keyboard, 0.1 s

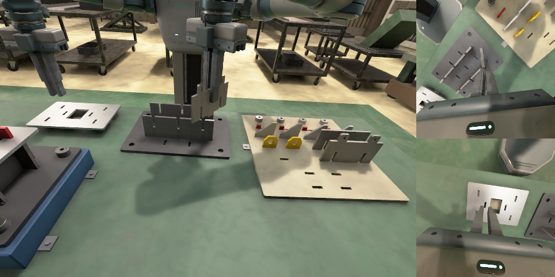R -435 266 561, 0 100 0, 100 0 0, 13. L 21 215 472, 1 100 -1, 77 -1 -63, 6. Camera 358, 4 60 80, 100 -6 0

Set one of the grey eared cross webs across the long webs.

L> a17 r2 w5 q4 x6
